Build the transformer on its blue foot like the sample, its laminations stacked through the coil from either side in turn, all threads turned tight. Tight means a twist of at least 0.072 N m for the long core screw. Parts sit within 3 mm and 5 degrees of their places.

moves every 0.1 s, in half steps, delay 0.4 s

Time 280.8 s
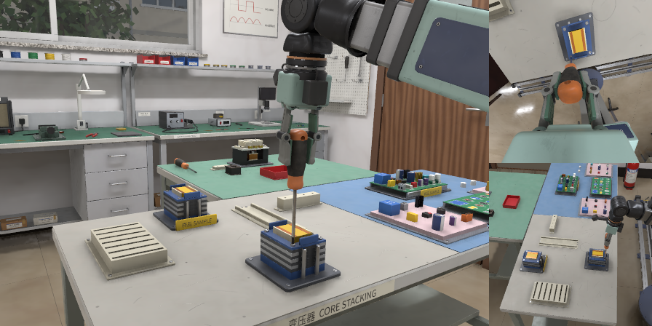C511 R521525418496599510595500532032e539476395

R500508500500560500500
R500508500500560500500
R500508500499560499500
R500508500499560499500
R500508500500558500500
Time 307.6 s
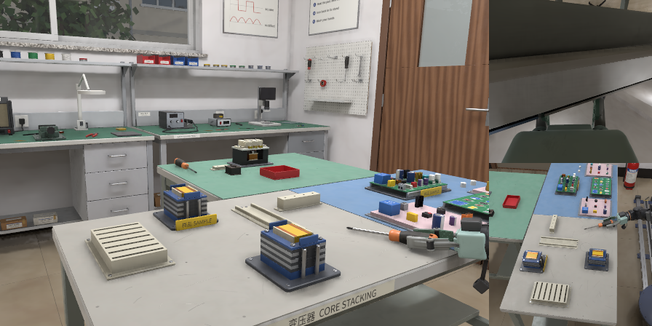C511 R595578463420517557442500418050e633557410

R493410504
R487412510
R486430508
R490456507
hold
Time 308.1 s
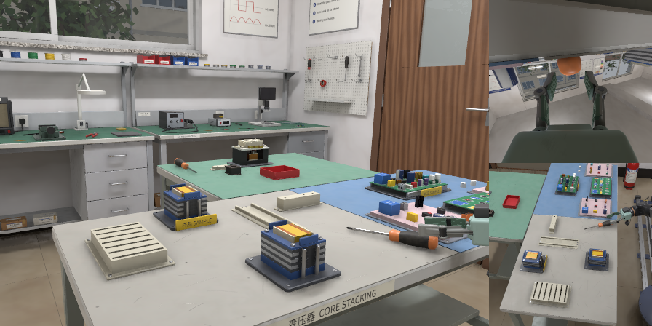C511 R599568460420517557442500418050e636550407

hold
R500498500
hold
hold
hold
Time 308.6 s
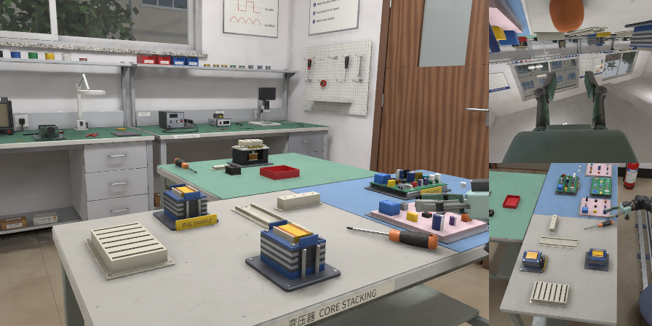C511 R597557462420517557442500418050e634539407

hold
hold
hold
hold
hold
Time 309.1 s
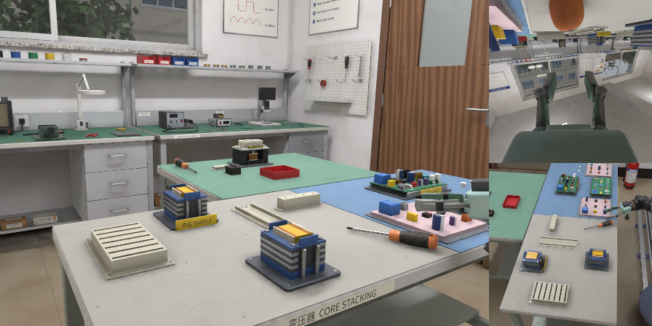C511 R597557461420517557442500418050e634539407

hold
hold
hold
hold
hold
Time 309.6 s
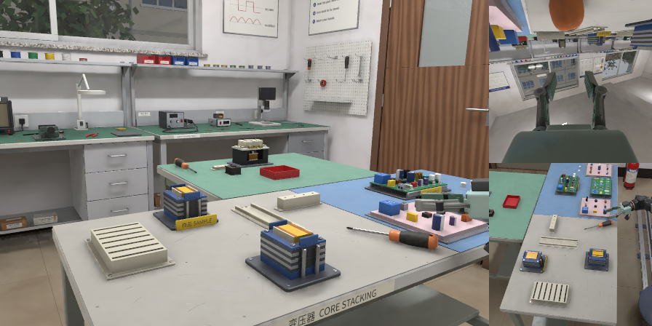C511 R597557461420517557442500418050e634539407

done
